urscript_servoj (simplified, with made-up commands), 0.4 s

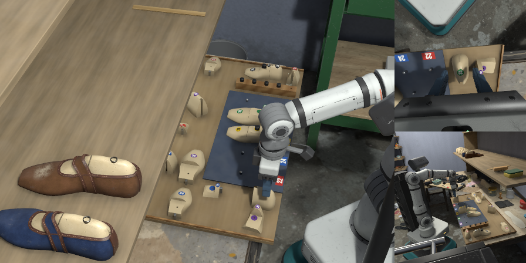R joints -75 -5 110 0 75 25, 157 356 96, 0 0 -100, -76 65 0, 50. Torso joints 38. Base. Camera -676 995 1293, 64 -33 -70, -46 -89 0
servoj([-1.3047, -0.0894, 1.9204, 0.0018, 1.3122, 0.4349])
rq_move(138)
set_torso([0.038])
set_base([0.000, 0.000, 0.0000])

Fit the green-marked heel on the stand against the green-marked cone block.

servoj([-1.3041, -0.0720, 1.9940, 0.0033, 1.2219, 0.4329])
